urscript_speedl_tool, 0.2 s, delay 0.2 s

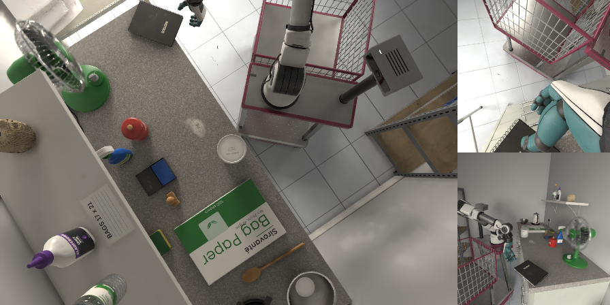R -181 1066 678, -70 69 17, 66 72 -20, 51, tips 14 14 124, 21 80 125, 4 80 125, -12 81 122. Camera 1131, 0 100 8, 100 0 0

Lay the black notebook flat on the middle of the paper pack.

speedl(in_tool([-0.002, 0.077, 0.052, 0.85, -0.03, -0.04]), a=5)
rq_move(119)
set_thumb([0.000, 0.000, 0.000])
set_index([0.000, 0.000, 0.000])
set_middle([0.000, 0.000, 0.000])
set_ring([0.000, 0.000, 0.000])
